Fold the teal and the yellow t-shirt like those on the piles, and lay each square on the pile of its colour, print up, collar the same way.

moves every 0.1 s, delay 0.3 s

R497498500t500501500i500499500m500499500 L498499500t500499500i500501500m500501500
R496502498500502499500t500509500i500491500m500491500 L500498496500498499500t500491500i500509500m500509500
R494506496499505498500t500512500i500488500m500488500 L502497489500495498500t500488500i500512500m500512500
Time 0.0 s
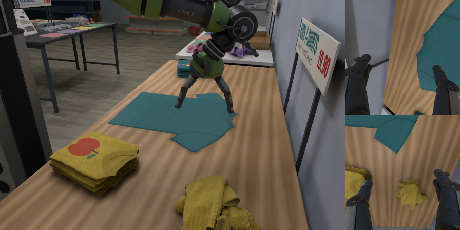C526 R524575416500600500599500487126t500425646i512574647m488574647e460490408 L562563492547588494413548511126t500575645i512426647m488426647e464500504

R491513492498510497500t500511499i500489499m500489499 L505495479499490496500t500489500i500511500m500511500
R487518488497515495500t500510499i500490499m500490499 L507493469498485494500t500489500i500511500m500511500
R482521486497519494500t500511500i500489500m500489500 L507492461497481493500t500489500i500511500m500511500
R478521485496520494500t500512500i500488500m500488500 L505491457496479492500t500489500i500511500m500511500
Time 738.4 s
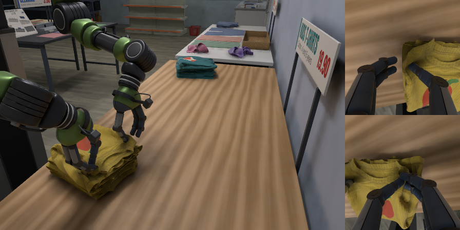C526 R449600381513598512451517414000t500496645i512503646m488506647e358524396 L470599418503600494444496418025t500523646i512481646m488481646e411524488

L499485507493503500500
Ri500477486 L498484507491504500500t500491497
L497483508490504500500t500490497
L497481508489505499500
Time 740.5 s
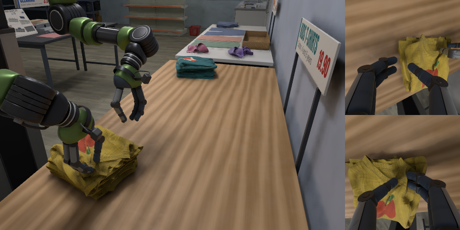C526 R450599382512599510451515414022t500480645i512519647m488518646e358524396 L469587421502596471435479427022t500520645i512481646m488481646e405526494

R500494502497500502500
R500493501497500502500
R499493500497500502500
R499492499
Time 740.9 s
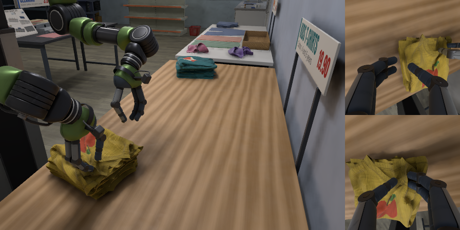C526 R450598383511599508451513414021t500481646i512519647m488518647e359524397 L469587421502596471435479427022t500520645i512481646m488481646e405526494

R498491499
R498490499499500500500
R497489500499500499500
R496489499499499499500
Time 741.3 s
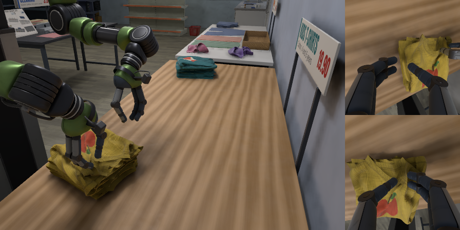C526 R450596383509599505450509414021t500481646i512518647m488518647e358524397 L469587421502596471435479427022t500520645i512481646m488481646e405526494

R495488500499498498500
R495487499499498497500
R495486499499498497500
R494486499499498497500
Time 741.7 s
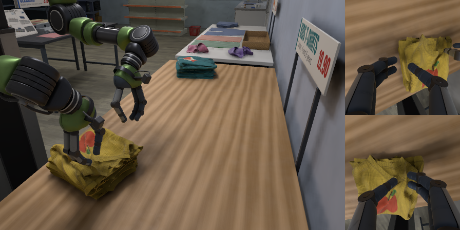C526 R450593382510599504451508413021t500481646i512518647m488518647e356524398 L469587421502596471435479427022t500520645i512481646m488481646e405526494

R496489499499499497500
hold
hold
hold
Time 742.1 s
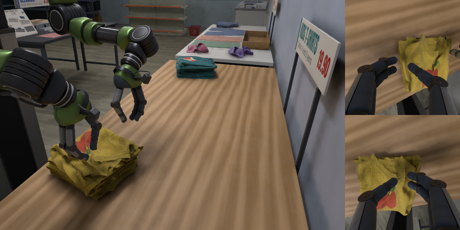C526 R448589382513599503453509412021t500481646i512518647m488518647e353525399 L469587421502596471435479427022t500520645i512481646m488481646e405526494

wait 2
Re501504499 Le500504500
R499498501e501509500 L499498500e500509500
Re500515500 Le499515500
Re500520500 Le499520500
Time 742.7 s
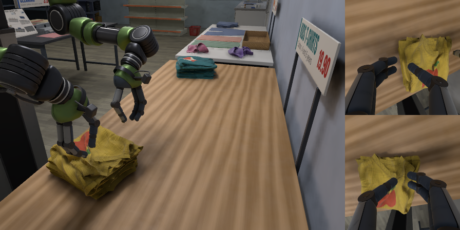C526 R448588382514599503454509412021t500481646i512518647m488518647e353525399 L469587421502596471435479427022t500520645i512481646m488481646e405526494

R499499500e501523500 L499499501e499523500
Re501524499 Le500524500
Re502523499 Le500524500
R499500500e502521499 L499500500e501522499
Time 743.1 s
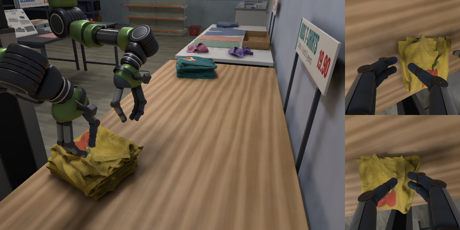C526 R448588382515599503454509412021t500481646i512518647m488518647e353531399 L469586421502596471435479427022t500520645i512481646m488481646e405531495

Re502518499 Le501518499
L499500500
hold
hold
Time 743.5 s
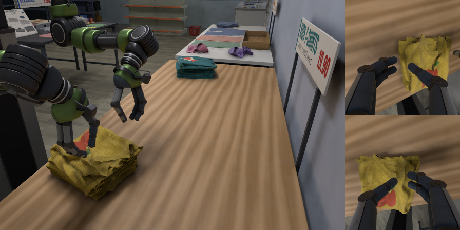C526 R448588382514599503454509412021t500481646i512518647m488518647e353538399 L469587422502596471436479427022t500520645i512481646m488481646e405539495

hold
R498502497503500499500t500493500i500507500m500507500 L500502500500500501500t500502500i500498500m500498500
R497503493506500498500t500490500i500510500m500510500 L502504499499499502500
R496506486510501496500 L504506497499498503500
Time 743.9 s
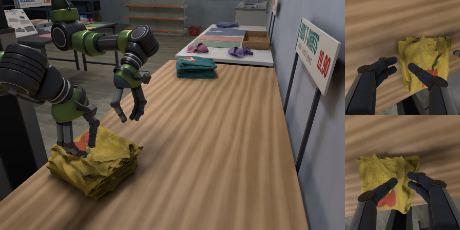C526 R448588382514599503454509412021t500481646i512518647m488518647e353539399 L469587421502596471435479427022t500520645i512481646m488481646e405540495

R496508481512501494500 L506508496498498504500
R495510479514501493500 L506510496498498505500
R495510479515501493500 L507511496498498505500
R495511480515501493500 L507511496498498505500
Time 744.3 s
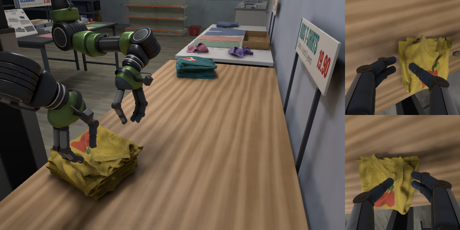C526 R447589378518598512453519414039t500471646i512528647m488527647e353539398 L470588421499595470437476426026t500522645i512479646m488479646e406540494

R495512481515501493500 L507511495498498505500
R496514482515501493500 L507512495498498505500
R497514484515501492500 L507512495498497506500
R497517486515501492500 L509513495498497506500
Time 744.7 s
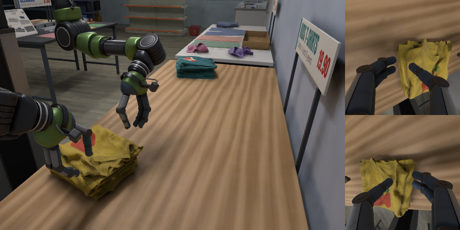C526 R446593372526593528455537419040t500471646i512528647m488528647e355538393 L473592419494594467440471425026t500522645i512479646m488479646e410539492

R498518488515500492500 L509515494498497507500
R499521491515500493500 L510516494497497507500
R500522493514500493500e521490471 L510516494497497507500
R500520496512500494500 L509514495498497506500
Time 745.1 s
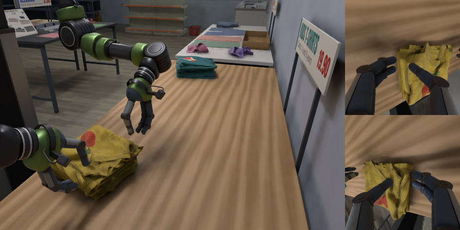C526 R446598367534584543458554427040t500471646i512528647m488528647e359537387 L475597417489593465445465424026t500522645i512479646m488479646e415538490

R500515497509500495500 L507511496498498505500
R499508499506500497500
hold
R499500501
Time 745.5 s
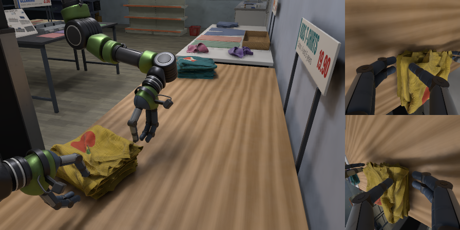C526 R446605365539574555463567436040t500471646i512528647m488528647e365533378 L478602415483591462450459424026t500522645i512479646m488479646e421537487

hold
hold
L500500500
hold
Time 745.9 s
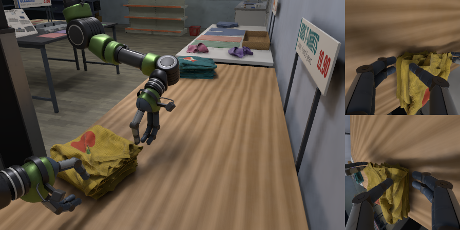C526 R446606365540572557464570438040t500471646i512528647m488528647e367532376 L479602415482590461451458424026t500522645i512479646m488479646e422536487

hold
hold
R499501502 L498500500
R500503503 L498502500
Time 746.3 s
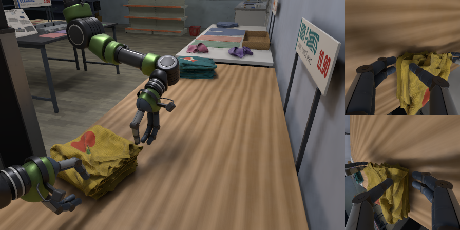C526 R446606365540572557463570438040t500471646i512528647m488528647e367532376 L479602414482590461451458424026t500522645i512479646m488479646e423536487

R502506505 L497505499
R503507505 L497507498
R504508506 L496508497
R503509506 L497508497
R503508506 L497507498
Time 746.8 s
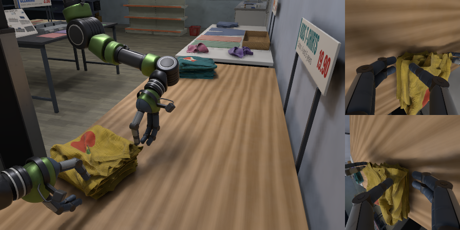C526 R447607366540572557463570438040t500471646i512528647m488528647e368531375 L479603414482590461451458424026t500522645i512479646m488479646e423536486

R502506505 L497505499
R501503503 L498503499
hold
hold
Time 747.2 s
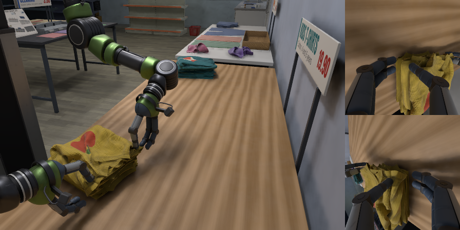C526 R448610368540572557464570438040t500471646i512528647m488528647e371530374 L478606413482590461451458424026t500522645i512479646m488479646e423536486

hold
R500499503t500504500i500495500m500495500 L499499500t500497500i500504500m500504500
Rt500505500m500494500 L498499499t500496500
R501498504t500505500i500495500m500494500 L497498498i500504500m500504500
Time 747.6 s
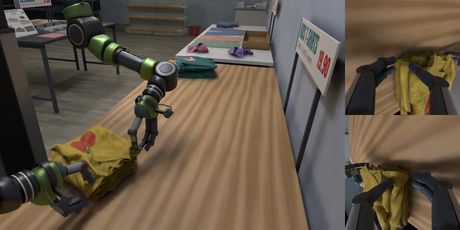C526 R448611368540571557464570438040t500471646i512528647m488528647e371530373 L477607413482590461451458424026t500522645i512479646m488479646e423536486

R501498504t500505500i500495500m500494500 L497498498t500496500i500505500m500504500
R501497505t500505500i500495500m500494500 L497498497t500496500m500504500
R501497505t500505500i500495500m500494500 L497498497t500496500i500505500m500504500
R501497505t500504501i500495500m500494500 L497498497t500496500i500505500m500500499
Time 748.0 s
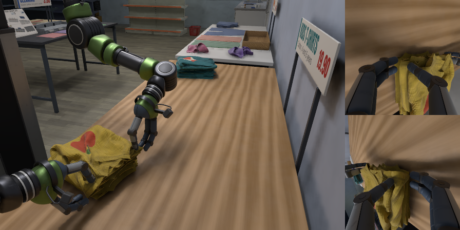C526 R449610369540571557464570438030t500475645i512523647m488521647e371530374 L477606412482590461451458424017t500518645i512483646m488483646e423536486

R501496505t500503501i500495500m500494500 L497498497t500496500i500505500m500501499
R501497505t500503501i500495500m500494500 Lt500496500i500505500
R501496505t500504501i500494500m500494500 Lt500496500i500505500m500501499
R501496504t500503501i500494500m500494500 Lt500495500i500505500
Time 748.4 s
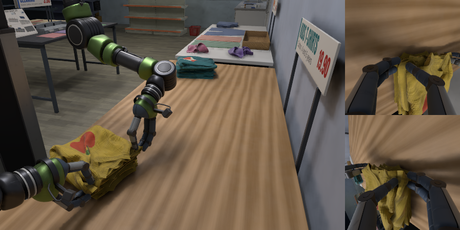C526 R449609369540572557463570438014t500484645i512517647m488514647e370531376 L476606411482590461451458424012t500514645i512489647m488480647e422536485

R501496504t500503501i500494500m500493500 Lt500495500i500505500m500502499
R501497504t500504500i500494499m500493499 Lt500495500i500505500m500501500
Rt500504501i500494500m500492499 Lt500499500i500506500
R500499503t500504501i500494500m500493499 L499501501t500492497i500505498m500507499
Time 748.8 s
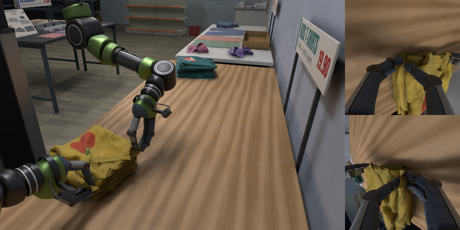C526 R450608370540572557463570438002t500490645i512510647m488508648e369532377 L476605411482590461451458424008t500511646i512494647m488478647e422536485

Rt500505500i500494499m500496498 Li500505497m500508498
Rt500504499m500494497
Rt500514493i500486494m500483493
Rt500525484i500477488m500474487
Rt500533476i500470482m500467481
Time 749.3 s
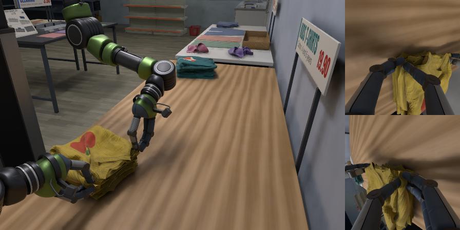C526 R450608371540572557463570438000t500494646i512508648m488508649e368532378 L476605411482590461451458424005t500509646i512496647m488478647e422536485

hold
Rt500531477i500472483
hold
hold
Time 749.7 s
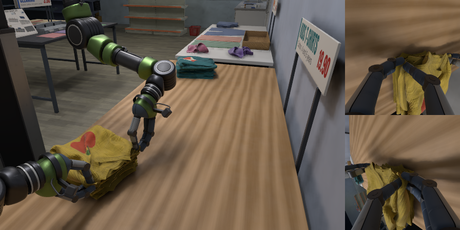C526 R450608371540572557463570438000t500496645i512505647m488506648e368532378 L476605411482590461451457424005t500509646i512496647m488478647e422536485

R499497501499500499500 L498499500
R499495501498501499500 L498498500500499499500
R499494501497501499500 L498496500499499498500
R500492501497501499500 L498494500
R500491501497501499500 L499491500498499498500
R500490501496501499500 L499489500498499497500
